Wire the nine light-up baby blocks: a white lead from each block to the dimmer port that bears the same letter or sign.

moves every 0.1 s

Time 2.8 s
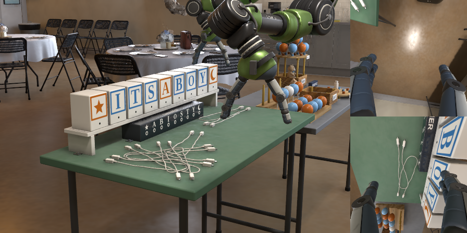C514 R538570774500600500408500540126t500425646i512574647m488574647e600484759 L546571531500600500592500460126t500575645i512426647m488426647e595516596

R503498500 L502499501
R503501500e500499500 L502501501
R503507500e500508500 L502507501e498507500
R504513500e501516500 L501513500e498513499
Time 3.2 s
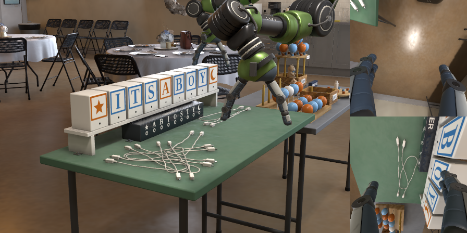C514 R538572774500600500408500540126t500425646i512574647m488574647e600484759 L546572531500600500592500460126t500575645i512426647m488426647e595517596

R503514500e500515500 L501514500e498514499
R503508500 L501509500
hold
hold
hold
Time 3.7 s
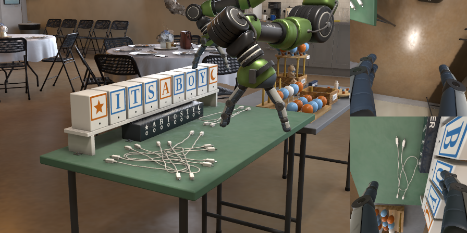C514 R538575774500600500408500540126t500425646i512574647m488574647e600489759 L546576531500600500592500460126t500575645i512426647m488426647e594521596

R501510496505486504500t500503500i500497500m500497500 L495505514500505501500t500497500i500504500m500504500
R499521492510470508500t500511500i500489500m500489500 L488512528499512502500t500488500i500512500m500512500
R502533487512456506500t500512500i500488500m500488500 L481520546499519503500t500488500i500512500m500512500
R509536487510450502500t500511499i500489499m500489499 L478523557498524504500t500489500i500511500m500511500
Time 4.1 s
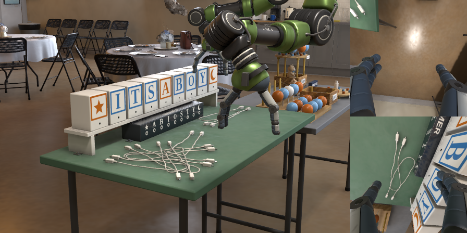C514 R537581772493599507401492513113t500434646i512564647m488564647e606500752 L542579539498600500586501449112t500566646i512436647m488436647e596524602

R525536490506449496500t500510499i500490499m500490499 L478525567498527505500t500489500i500511500m500511500
R542533496502451492500t500511500i500489500m500489500 L481524571498529505500t500489500i500511500m500511500
R555526505502457493500t500512500i500488500m500488500 L486521571499529505500t500489500i500511500m500511500
R560518512503463497500t500513500i500487500m500487500 L491518569499528505500t500489500i500511500m500511500
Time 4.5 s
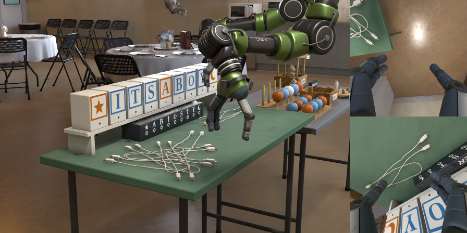C514 R548593770494599508411498455088t500447646i512552647m488552647e620517745 L534588562493600498564503424087t500553646i512449647m488449647e603532617

R563510519504469500500t500512500i500488500m500488500 L496517570499528506500t500489500i500511500m500511500
R565504524504472502500t500512500i500488500m500488500 L501516573499530506500t500489500i500511500m500511500
R566500529504474503500t500512500i500488500m500488500 L506514576499532506500t500489500i500512500m500512500
R566499532503477503500t500512500i500488500m500488500 L510512578499533506500t500489500i500512500m500512500
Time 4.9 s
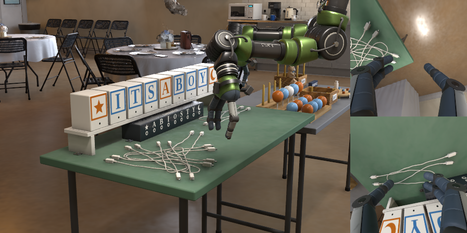C514 R570596779489599509433499426059t500461646i512537647m488537647e649534743 L532594587487599500533505406062t500540646i512461647m488461647e617538629

R565497532503480503500t500512500i500488500m500488500 L516508578499533506500t500488500i500512500m500512500
R565497531503483503500t500512500i500488500m500488500 L522505577498534506500t500488500i500512500m500512500
R567497529503486503500t500512500i500488500m500488500 L527501573498534507500t500487500i500513500m500513500
R567497527503489504500t500507498i500495499m500495499 L531498568499534507500t500493498i500505499m500505499
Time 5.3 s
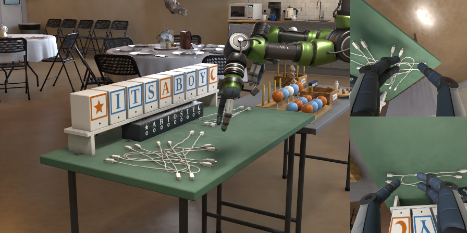C514 R592595791483598509451499413031t500476646i512524647m488524647e673540739 L537596614481598504493502400034t500526646i512475647m488475647e636540634

R567497524503491504500t500501500i500499500m500499500 L530495557500530506500t500498500i500502500m500502500
R565497522503493504500t500505499i500496499m500496499 L527494544500524505500t500494498i500505498m500505498
R556498517t500517494i500486496m500486496 L518496527500516503500t500482494i500515496m500515496
R545498513502498502500t500502500i500497500m500497500 L509498513t500497500i500503500m500503500
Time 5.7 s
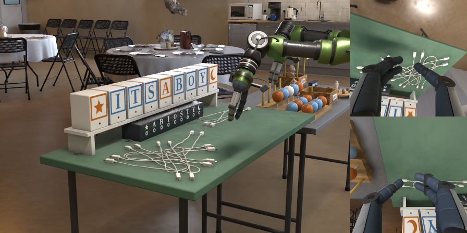C514 R614594800478597509459499409017t500483644i512518645m488518645e690539729 L546595632477597509462500407018t500517644i512482645m488482645e651539633

R529498508t500507497i500493498m500493498 Lt500492498i500507499m500507499
R515499504t500492503i500505502m500505502 Lt500508503i500495502m500495502
hold
hold
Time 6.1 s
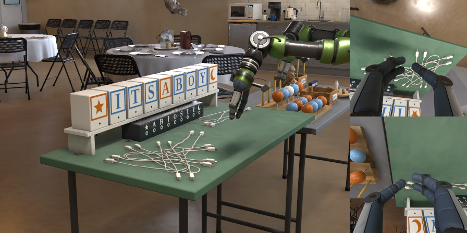C514 R621594802477597510460500408016t500483644i512516646m488516646e693539725 L546595633477597510460500408016t500517644i512484646m488484646e652539632

R501500499 Lt500503501
hold
Rt500499501
hold
R502499499 L502499499
hold
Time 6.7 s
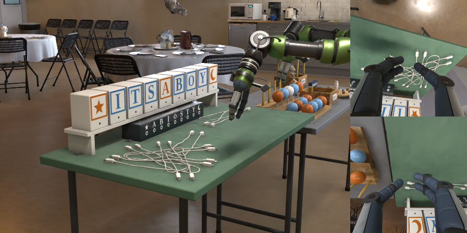C514 R622594802477597510460500409021t500480646i512518646m488518646e693539725 L546594633477597510460500408021t500520645i512482646m488482646e652539632

hold
hold
hold
B503502499
B511506497
